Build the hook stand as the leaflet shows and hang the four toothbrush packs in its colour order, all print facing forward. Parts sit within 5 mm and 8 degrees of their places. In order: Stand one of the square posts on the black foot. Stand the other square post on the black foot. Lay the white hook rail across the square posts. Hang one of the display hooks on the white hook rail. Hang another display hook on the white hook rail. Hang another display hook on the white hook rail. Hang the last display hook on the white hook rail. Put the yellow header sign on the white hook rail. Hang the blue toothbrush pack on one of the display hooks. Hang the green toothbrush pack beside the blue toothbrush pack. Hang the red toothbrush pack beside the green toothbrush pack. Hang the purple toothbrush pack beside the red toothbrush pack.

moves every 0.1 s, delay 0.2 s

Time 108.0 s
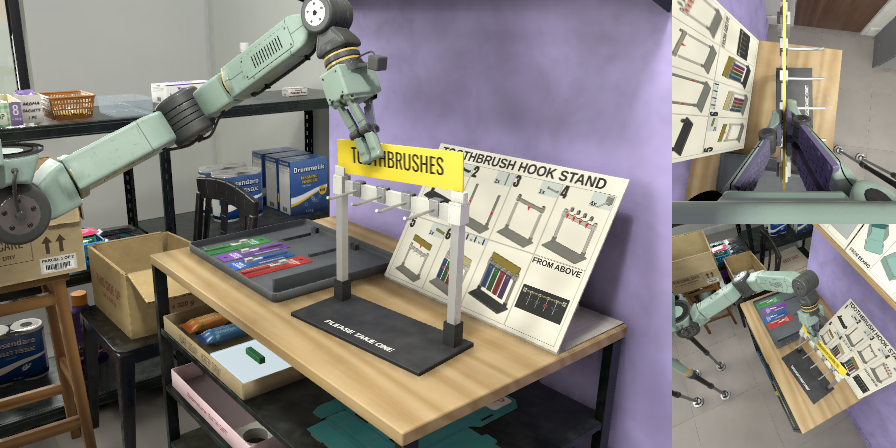C518 R514553522531589467427500431002e425546576

hold
hold
R500501500501500501500
R501501500502500502500
R502502499502500502500
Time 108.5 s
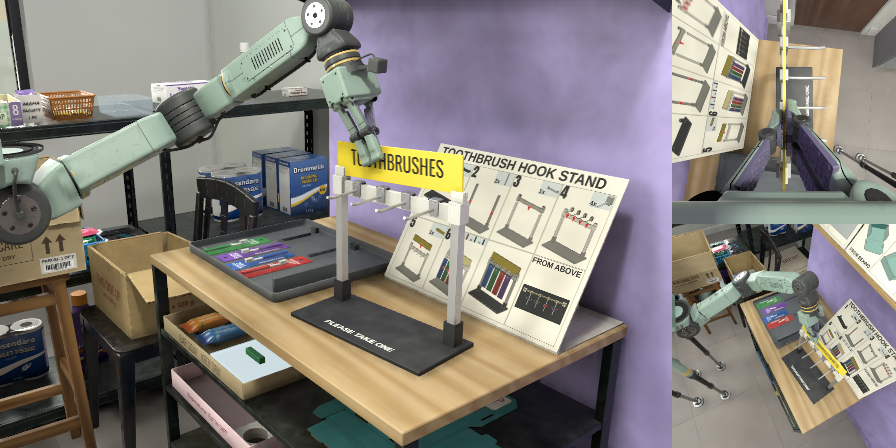C518 R514553522531589467427500431002e425545575

R501503499502500501500
R501503500502500501500
hold
R500501500500500500500
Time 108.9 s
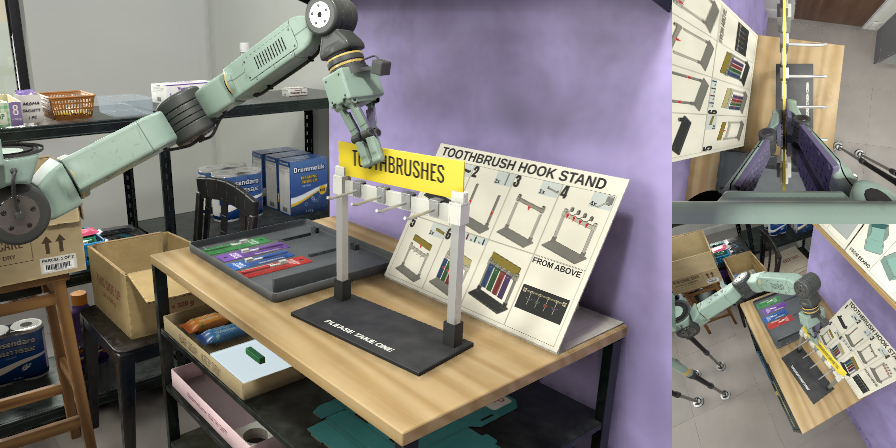C518 R514554522529591470427501432002e426544573

hold
hold
R502500502500500500514
R503500503500500500510
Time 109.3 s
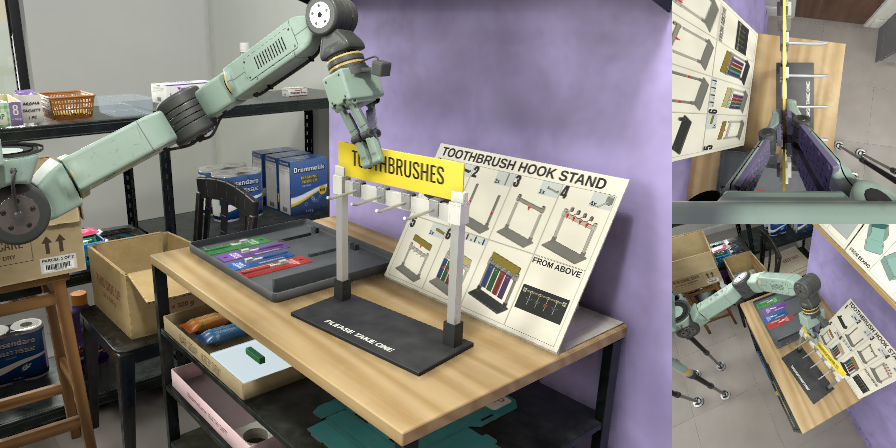C518 R514554522529591470427501432002e426544573

R503499503
R503499502
hold
hold
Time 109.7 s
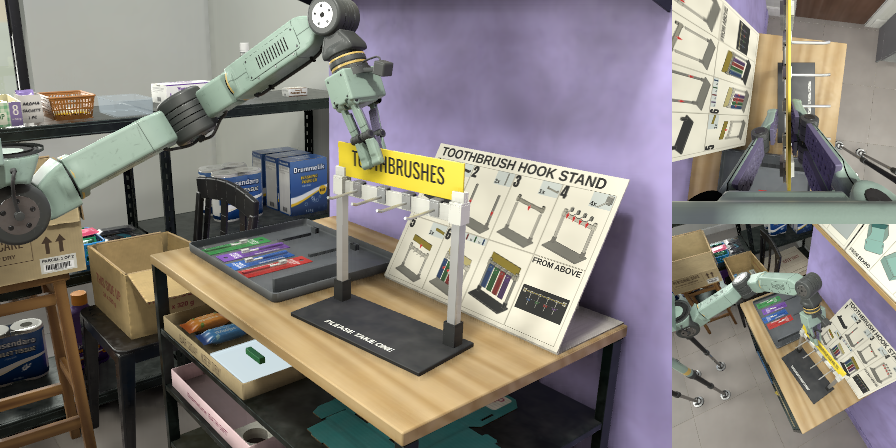C518 R515554523529591470427501432016e426544573

hold
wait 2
R500491500
R500481500
R499470500
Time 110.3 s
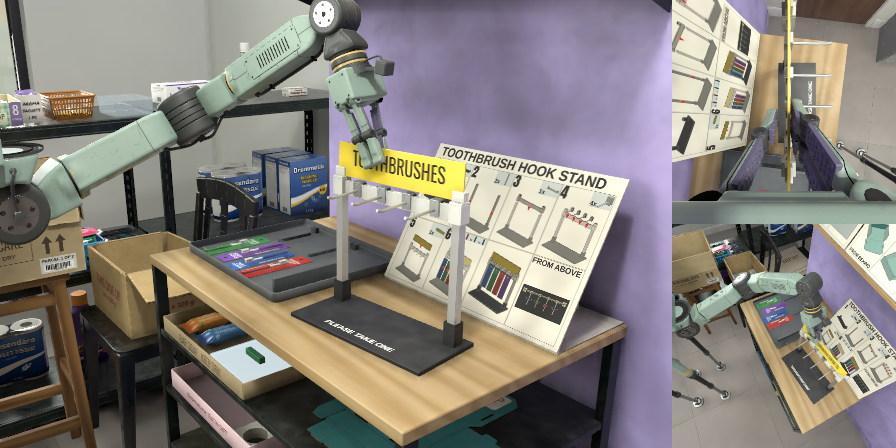C518 R516553523529591470427501431016e426544572

R499466500
R500465500
R500470499
R500482499
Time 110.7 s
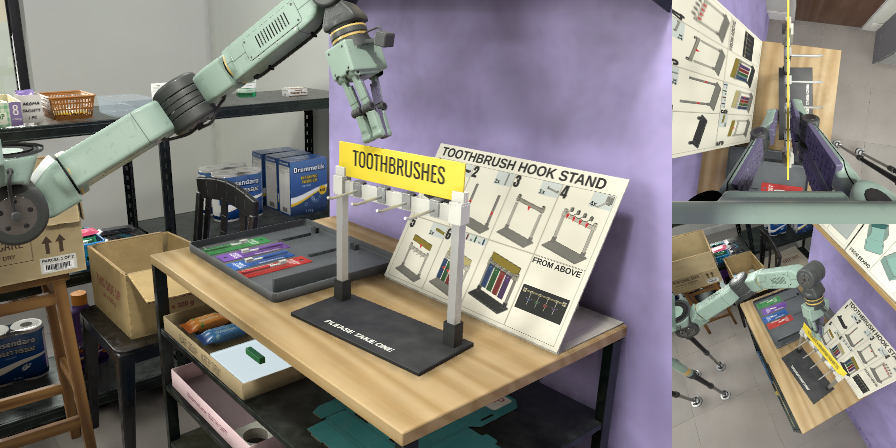C518 R515541524529591470427500432016e427538566

hold
R501500501
hold
hold
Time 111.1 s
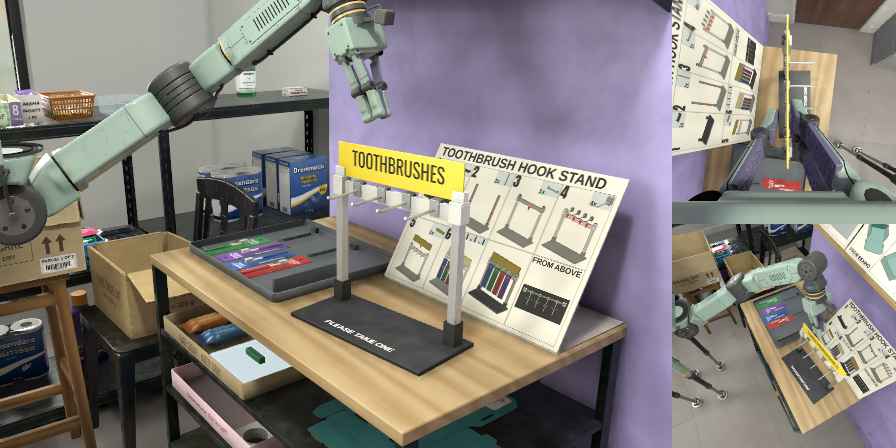C518 R515535523529591470427501432016e427532559

B499500500
B491498502
B478496505
B462494508
B450493511
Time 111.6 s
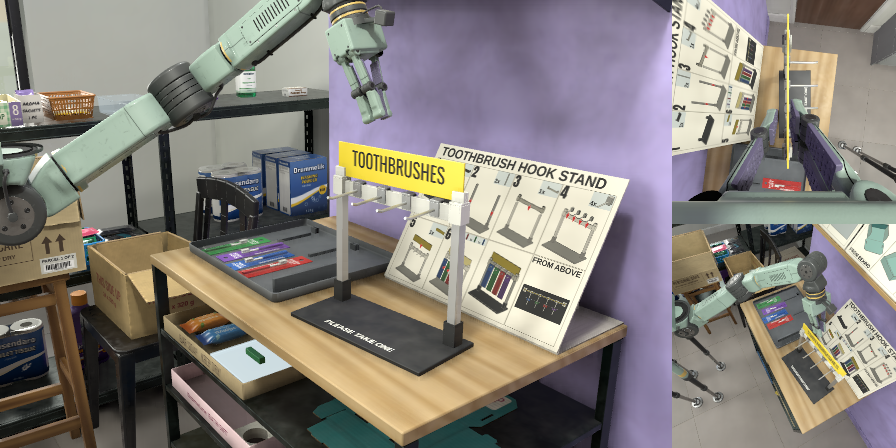C518 R514535523529591470427500431016e423532557

B443492512
B443491512
B447492511
B457493510
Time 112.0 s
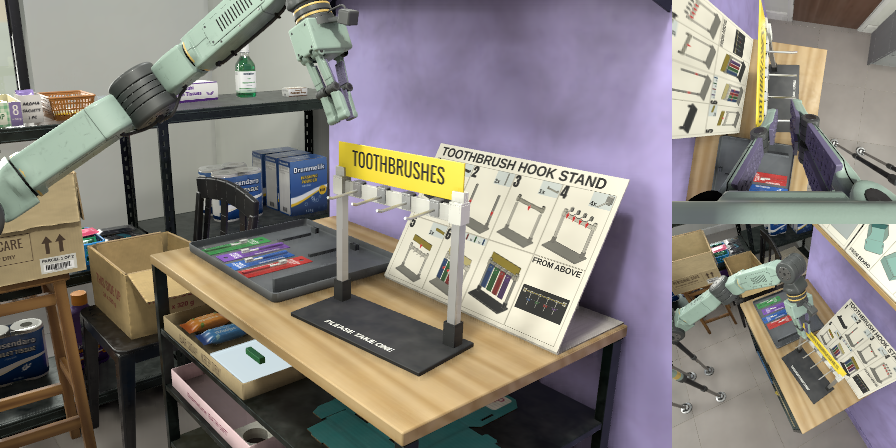C518 R496535517530591471429501429016e403532548

B471496507
B487498503
hold
hold
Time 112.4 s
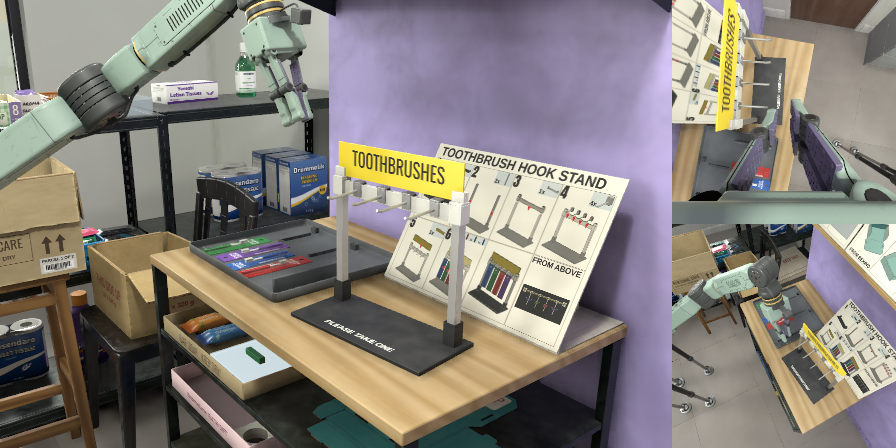C518 R481534512531591472431501427016e391532542

hold
hold
hold
hold
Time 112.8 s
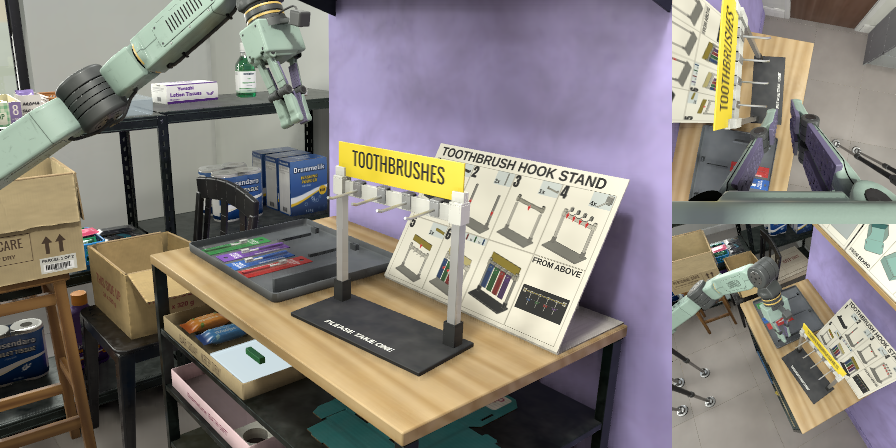C518 R482535512531591472431501427016e392532542

R497501509500495501514
R493502519500490502500
R489504529500486503500
R487507534500483504500
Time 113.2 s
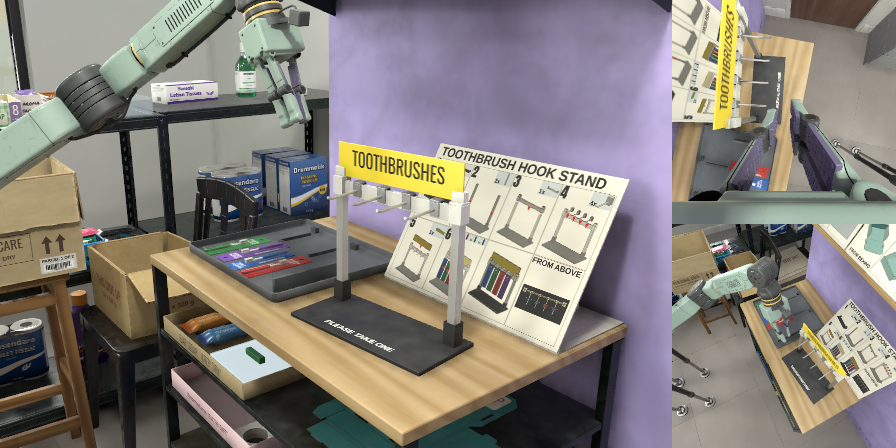C518 R481535514531591474435500424019e390533545

R486510536500481505500
R485513537500480505500
R485517537500481504500
R485520538500481504500
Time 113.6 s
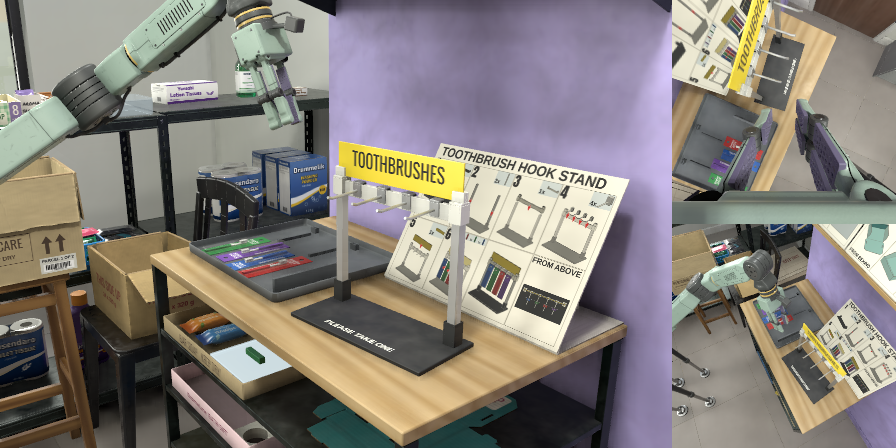C518 R476538528532593482456497410030e383534556

R486524537500481505500
R486526536500481505500
R486530536500481505500
R485533537500481505500
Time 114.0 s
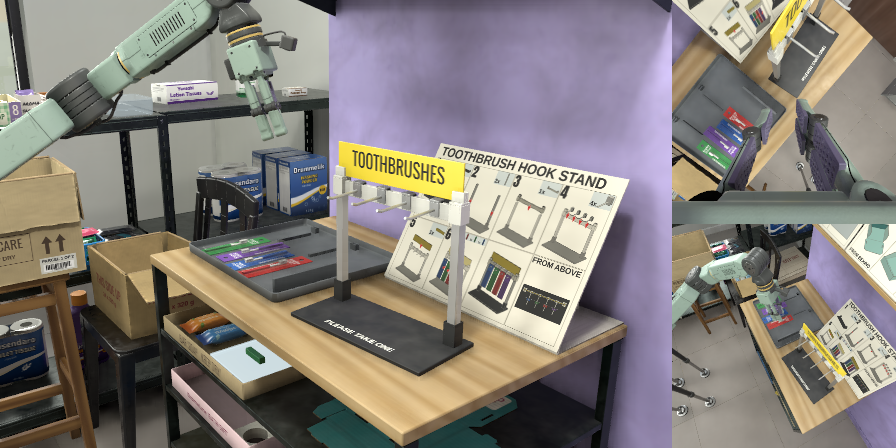C518 R470547544530595490483495402030e375537567

R486536536500482505500
R486538535500482504500
R486541535500482504500
R487541534500482504500
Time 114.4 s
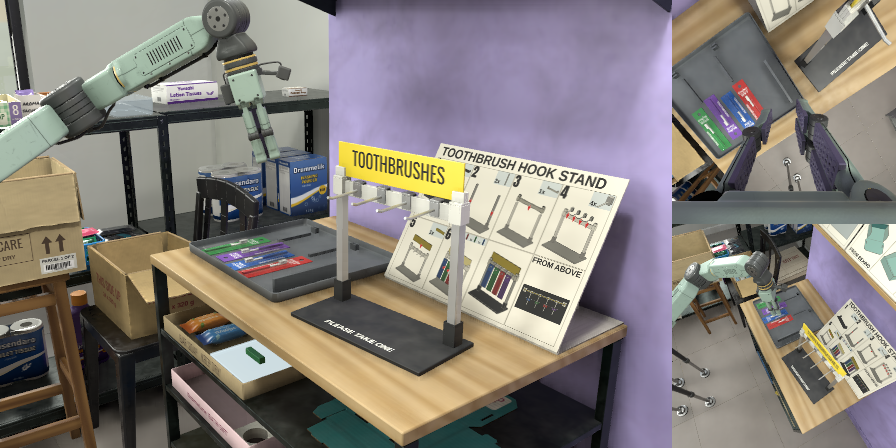C518 R464562560525597498511495401030e368543577

R487544533500483504500
R487545532500484504500e488521515
R488545530500484504500
R488547530500484504500
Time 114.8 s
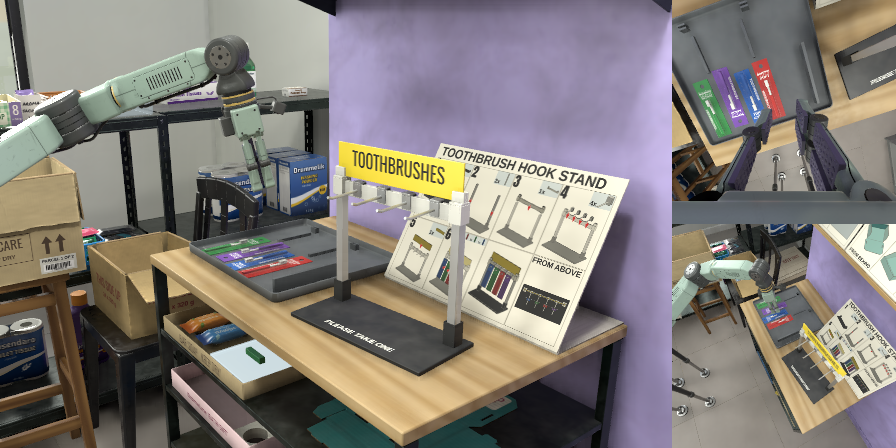C518 R459580574520598504536497407030e361550584

R489547528500485504500
R489544525500487503500
R493536516500491502500
R497525508
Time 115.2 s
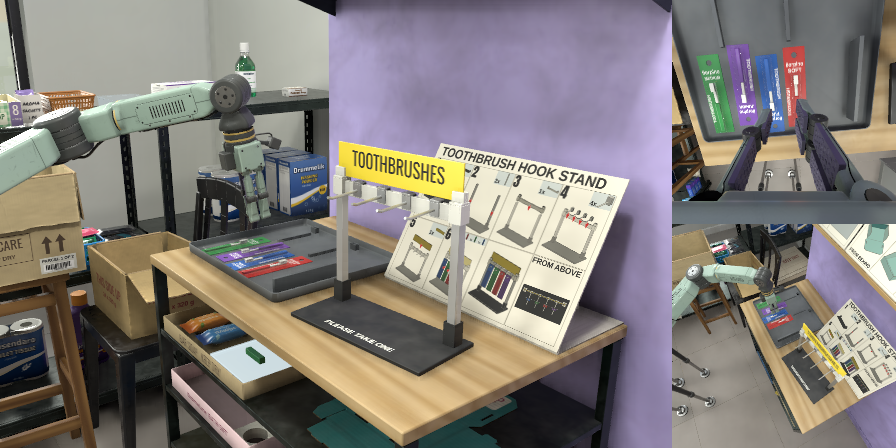C518 R454599586513599507556499417030e358558588

R499512502
hold
hold
hold
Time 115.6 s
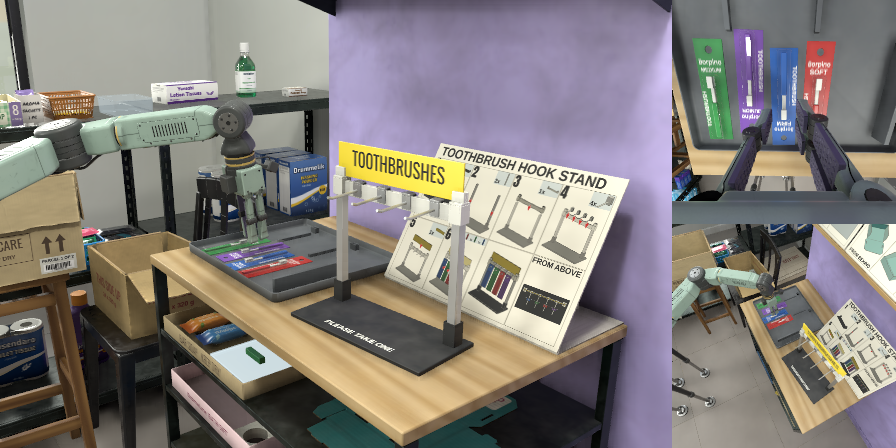C518 R453609589511599508561500420030e357561589

hold
hold
R501500500
hold
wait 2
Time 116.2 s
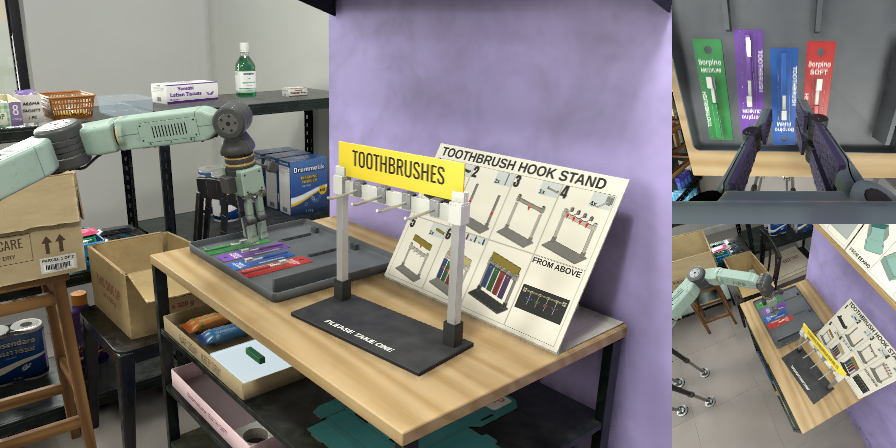C518 R453608589511599508561500420030e357561589

R500505500
R501510501500499500500
R502515501
R502517501
R502518501
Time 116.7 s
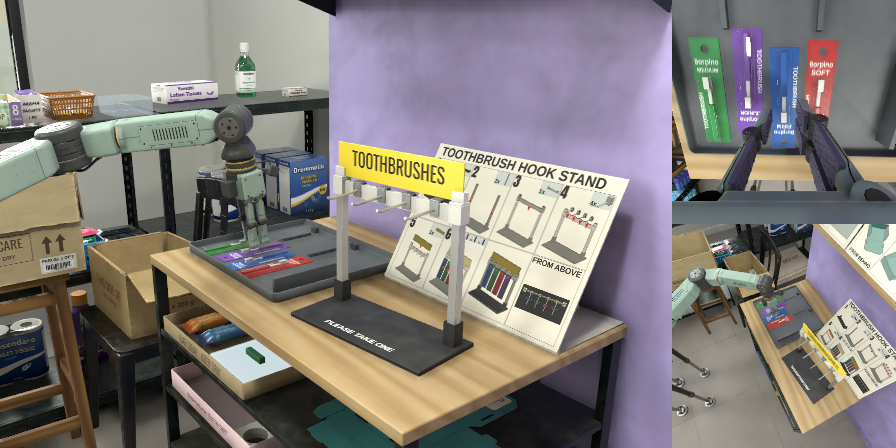C518 R453612590511599508561500421030e357563589

R502517502
R501513502
R500509501
R500505500
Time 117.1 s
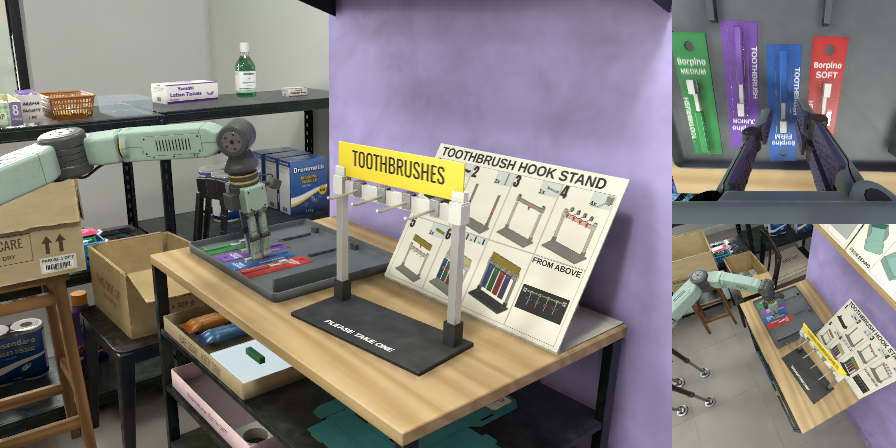C518 R454619590511599508561500421030e358566590

R501504500
hold
hold
R500500500500500500490
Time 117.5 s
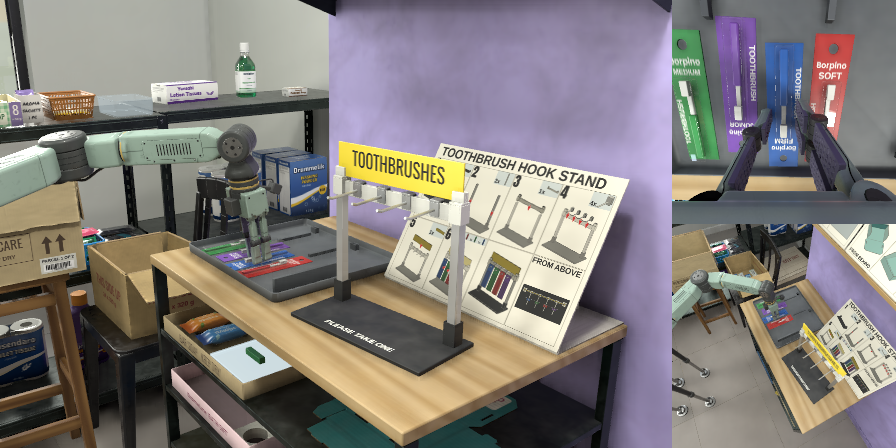C518 R454621590511599508561500421030e358567590

hold
hold
hold
hold
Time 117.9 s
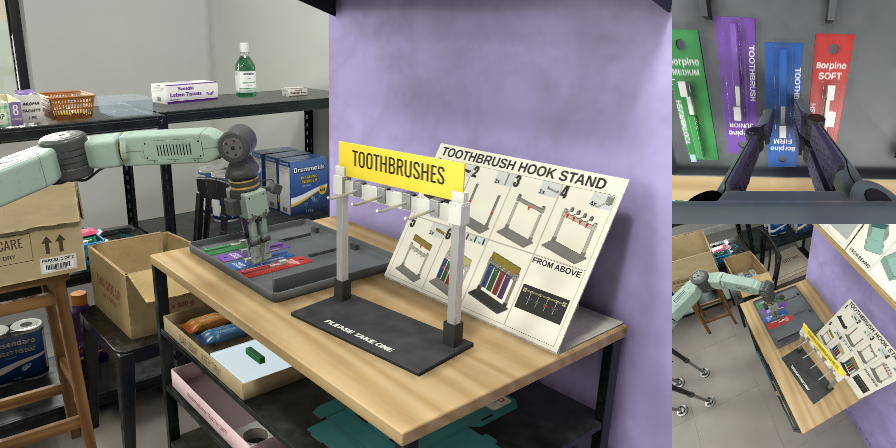C518 R454621590511599508561500421022e358567590

hold
R500491500
R500481500501501500500
R501475496502503502500
R502477492505506504500
R504483487508509506500
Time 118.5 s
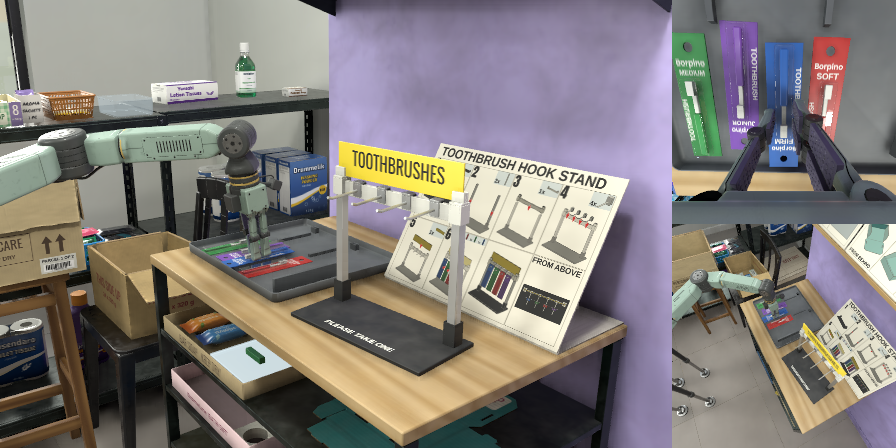C518 R454616590511599509560501420021e358564589

R505488484510512509500
R506490482510513510500
R506491481511513510500
R506491482511513509500
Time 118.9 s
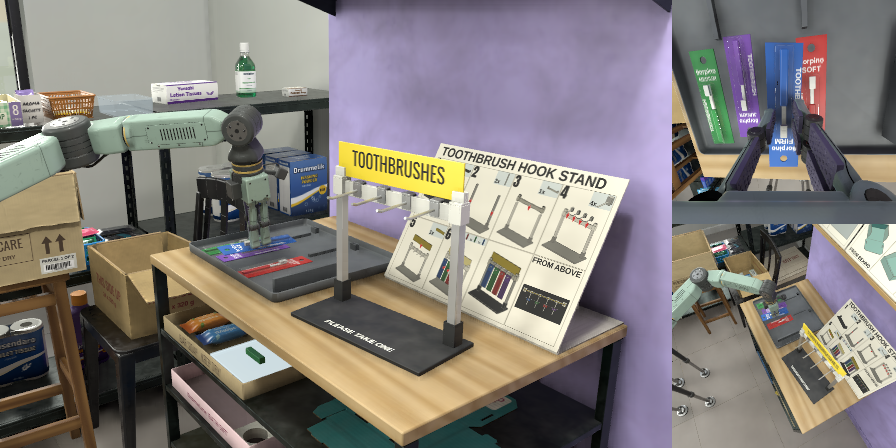C518 R456609584503598520547516413021e366557583

R506491482511514509500
R506491482511514510500
R507492481511514510500
R507492482511513509500
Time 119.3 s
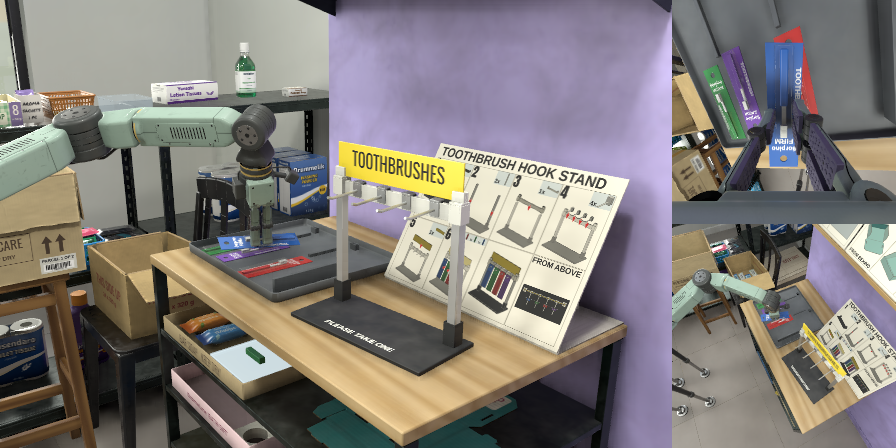C518 R458606578496594533529533410021e372553578

R506492481510513509500
R506492482510513509500
R506493482511513510500
R507493481511514510500
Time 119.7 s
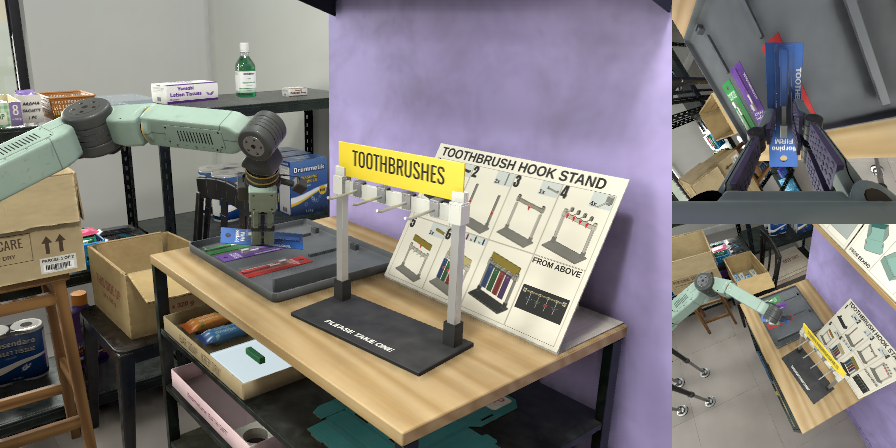C518 R461602569492586551503551414022e382548568

R507493481511514509500
R506493482511513509500
R506493481511513510500
R507493481511513509500
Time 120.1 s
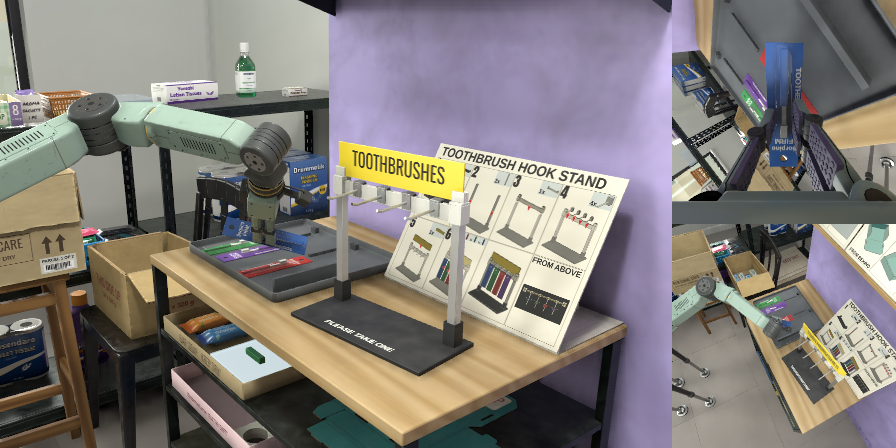C518 R464599561492575565479563425022e388546559

R507494481511514509500
R507494482510514509500
R507494481510514510500
R506494481511513510500
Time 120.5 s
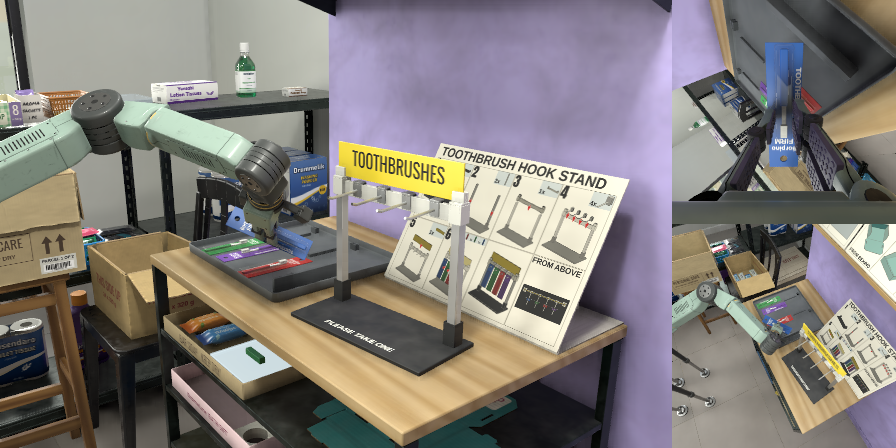C518 R466596554496564576460569440022e392544553

R507494481511513509500
R507495481511514509500
R507495482510514509500
R507495481511514510500
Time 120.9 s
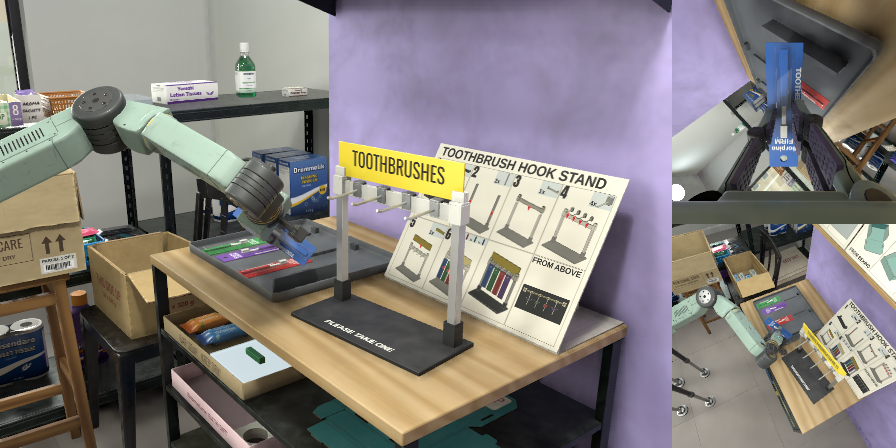C518 R469594545505550586438569464022e396542544

R507495481511513510500
R507496481511513509500
R507496481510514509500
R507496481510514509500
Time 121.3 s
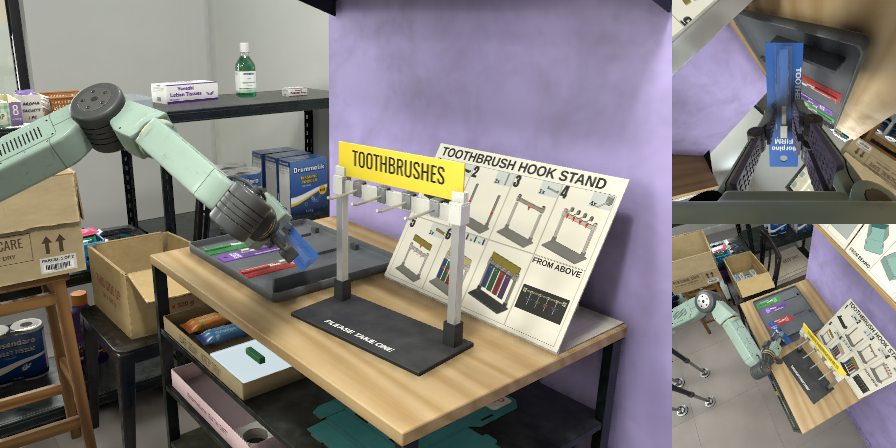C518 R472592537517537591423563489022e398540538

R507497481511513509500
R508497480511513509500
R508497480511514510500
R507497481510513509500
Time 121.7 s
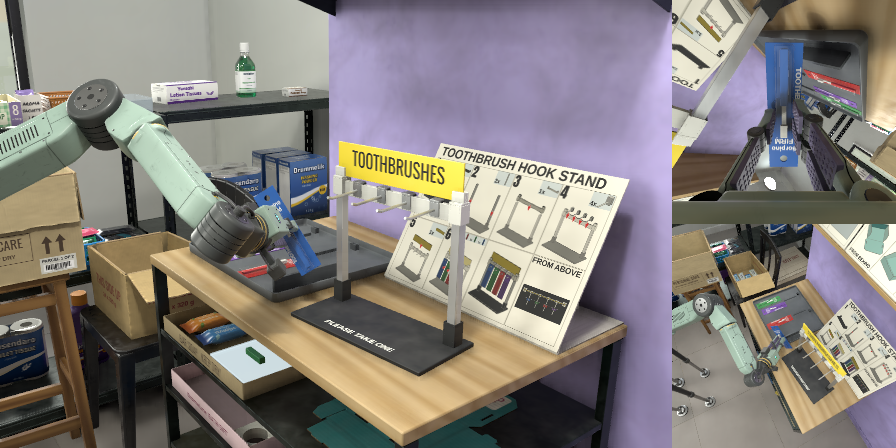C518 R475590529531525591416552514022e399538532

R506498481510513509500e502501497
R507498480510514510500e502505502
R507499481511514510500e501503501
R508498480511514509500e501503501
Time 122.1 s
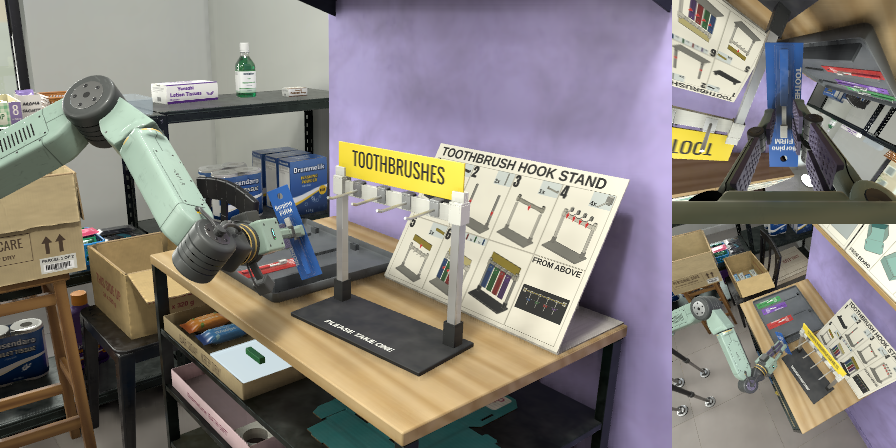C518 R478589521546517587415537538022e399538530

R508498480511514509500e501502501
R507499481511513509500e499498499
R507499482510513509500e499498500
R509499485509512508500e500502505
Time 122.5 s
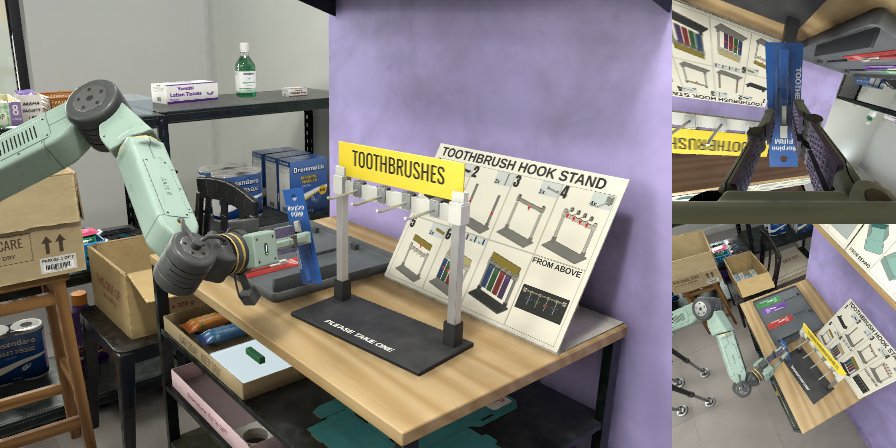C518 R481588512561511578421517559022e399538530

R511499492508510507500e499502507
R514499503505506504500e498501506
R516498511e499505510
R511499510500501500500e500505509
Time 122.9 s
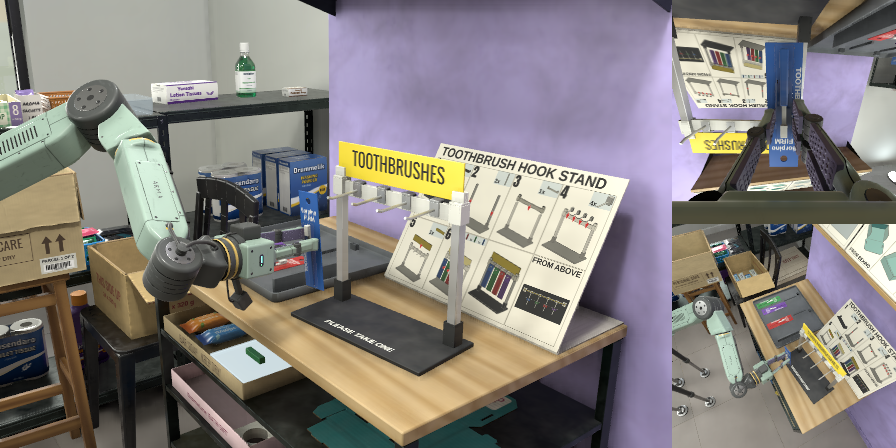C518 R485588507572509569431500572022e399539532

Re500503505
R501500500
hold
hold
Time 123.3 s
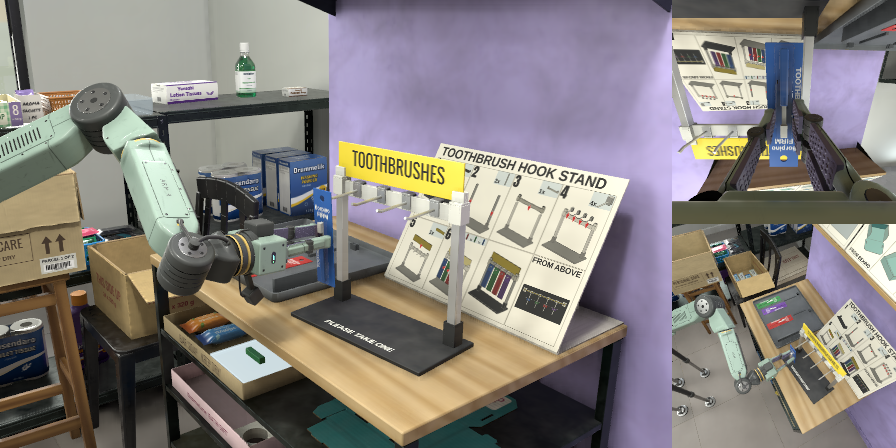C518 R489588510572509568431500573022e399540534

R501499501
R503499502499500500500
R504499504
R505500505
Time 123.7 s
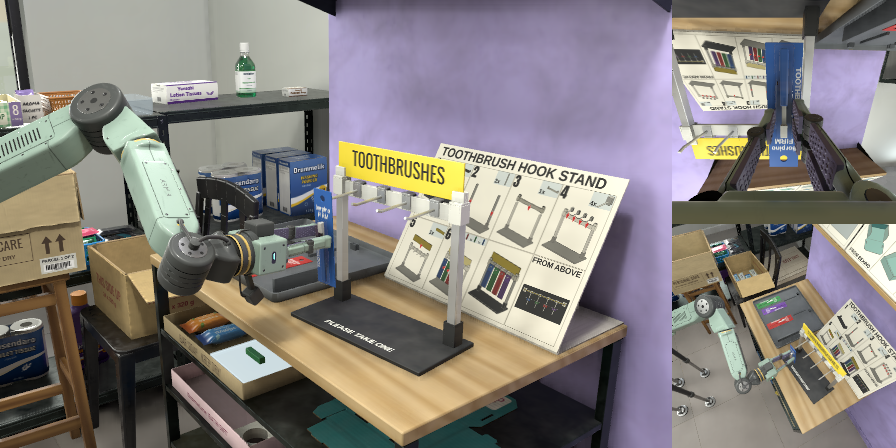C518 R489587510573509568431500573022e399540534

R507501506
R508502507
R509502509
R509501510
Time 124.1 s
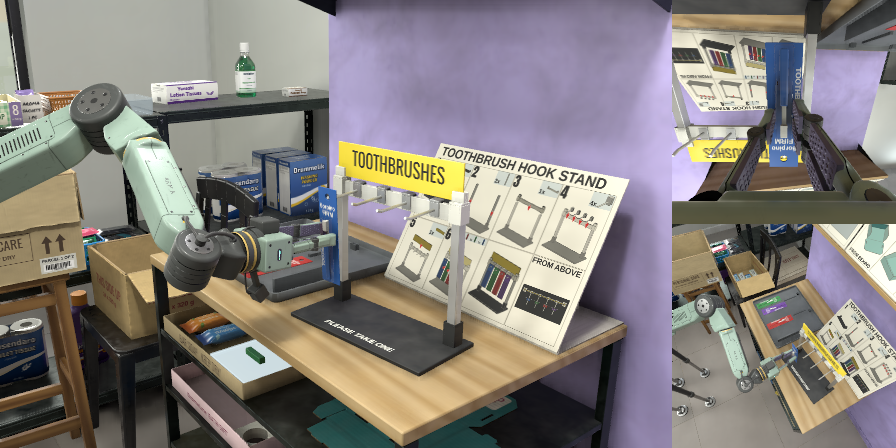C518 R492588513572509568431500573022e399541535

R509501509
R508501508
R507501506
R505502505
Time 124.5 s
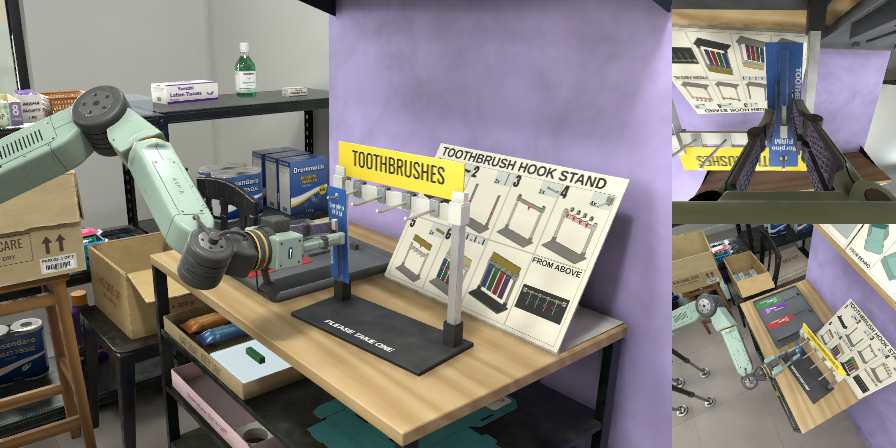C518 R496588516572509568431500573022e399542536

R503502502
R501501501
hold
hold
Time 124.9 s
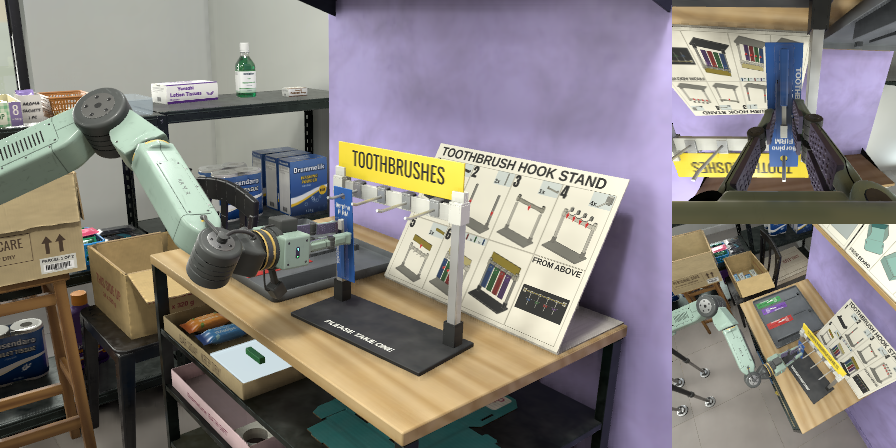C518 R498589518572509568431500573022e399543536

R500500500500500500508
hold
hold
hold
hold
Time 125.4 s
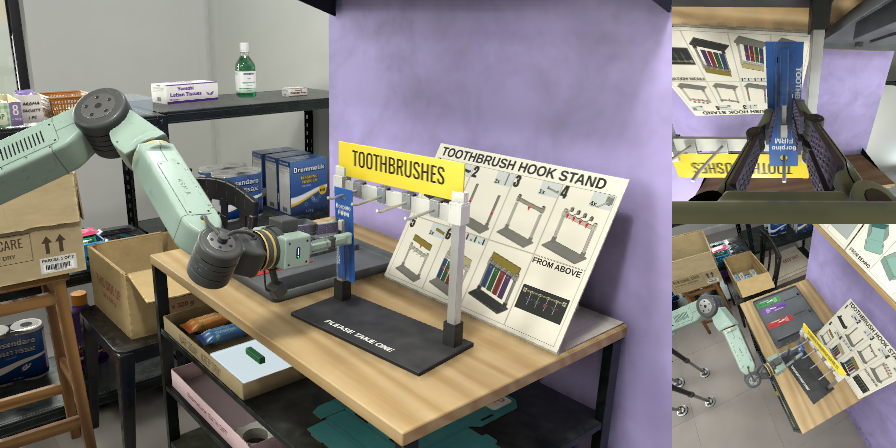C518 R498589518572509568431500573029e399543537

hold
R493499493
R486498487
R480497481500500501500
R476497484499500502500
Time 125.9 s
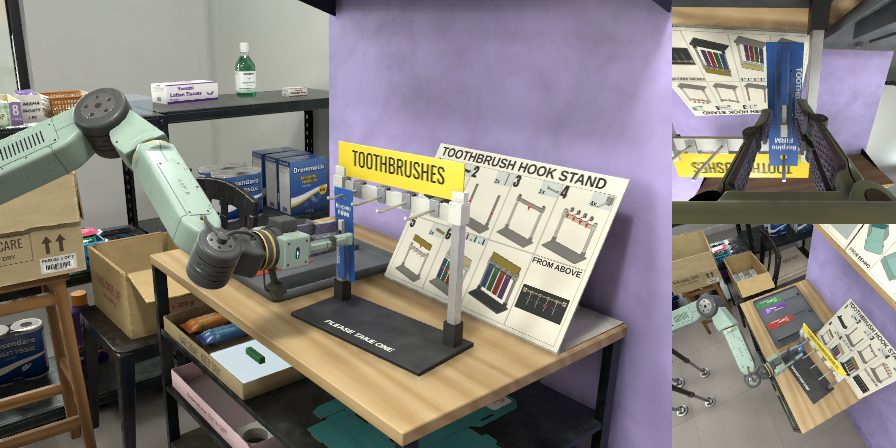C518 R496589516573509568432500573030e399542536

R474499502496500505500e489498523
R475501527492500509500e480505548
R475503545489500513500e470507562
R476503549488501514500e463510563
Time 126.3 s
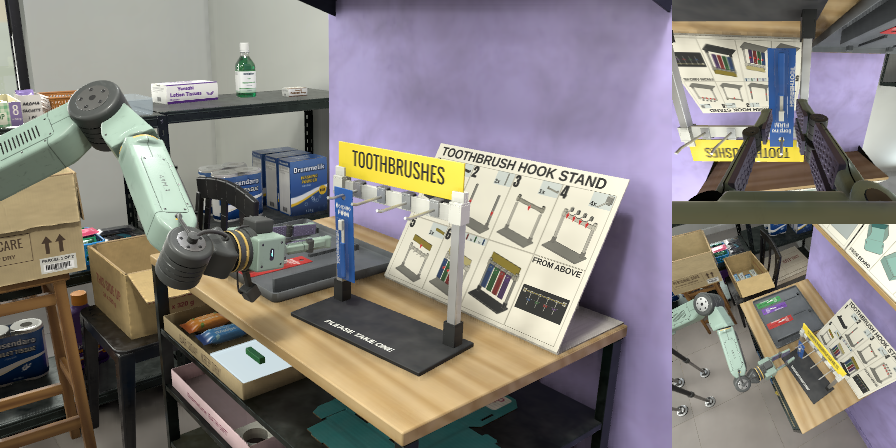C518 R486588514572516567432499573030e395541545

R476504551488501514500e459517562
R476505554488501514500e455519557
R476505554488501514500e452512548
R476506552488502514500e451507539
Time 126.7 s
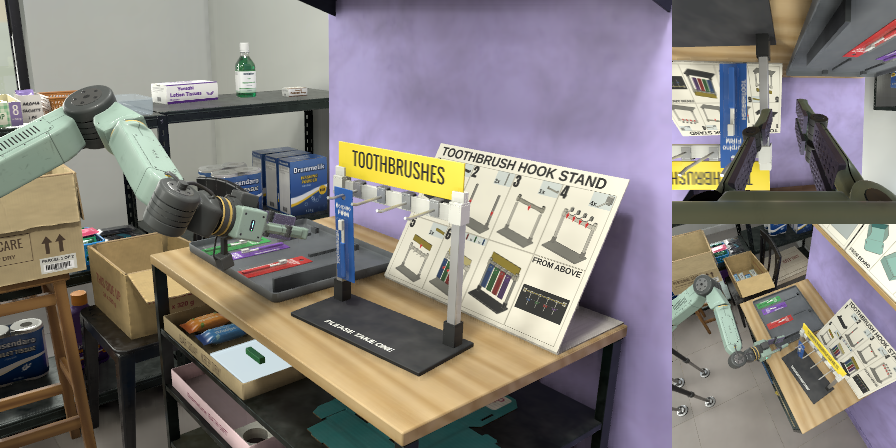C518 R476589534568541561433498575030e378546570

R475506551488501514500e452505533
R475507552488501514500e455507527
R476508550488501514500e459509522
R475509551488501514500
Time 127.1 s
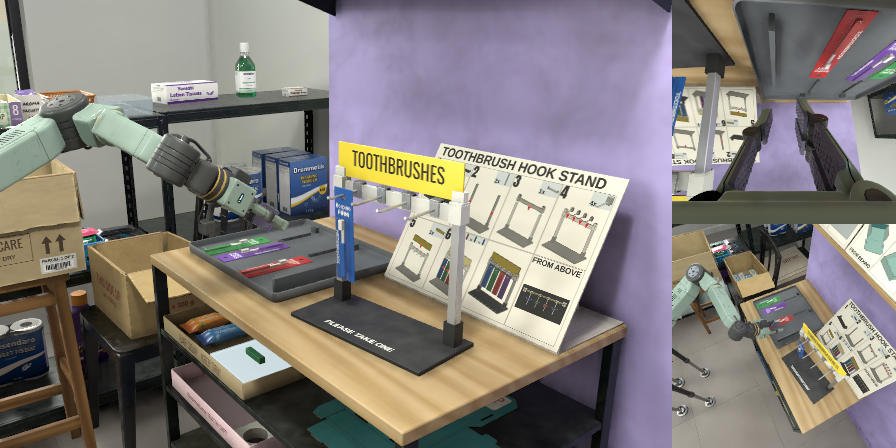C518 R465592556558564551435498576030e359549585

R475510551488501514500
R476510550488502514500
R476510550488502514500
R475511550488501514500
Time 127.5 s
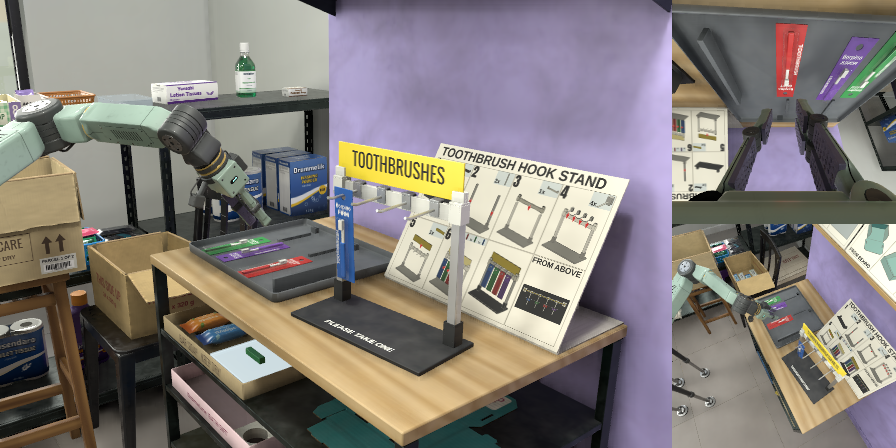C518 R455596578544582537437498578030e345553591

R475512550489501514500e493512505
R475513550489501514500e498513504
R476514548489501514500e504508501
R477515545489501513500e508502499
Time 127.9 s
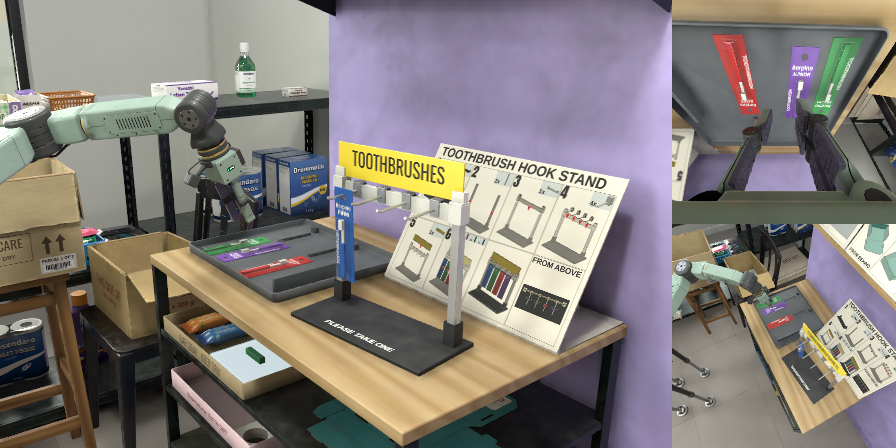C518 R446600596529593523439499579030e340557593

R485515530493501509500
R493515514
R498510503
hold
